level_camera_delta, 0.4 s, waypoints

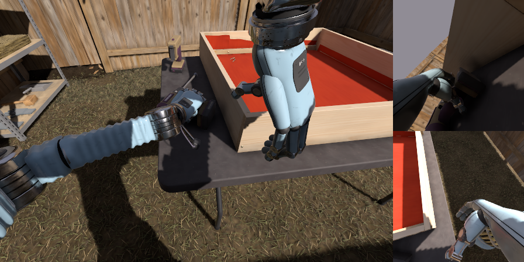R 115 209 260, -39 73 56, 63 66 -41, 100, tips 17 31 126, 25 148 127, 7 148 127, -11 148 122, -27 151 107. L -16 387 503, -16 91 39, -48 28 -83, 43, tips 15 -60 128, 24 -118 128, 7 -120 128, -11 -123 123, -28 -116 106. Camera 415, 0 68 73, 100 0 0

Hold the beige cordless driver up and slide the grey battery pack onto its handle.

R500499499500500500501t500500500i500501500m500500500r500501500l500500500 L500499499500500501512t500509501i500492500m500492500r500493500l500489500
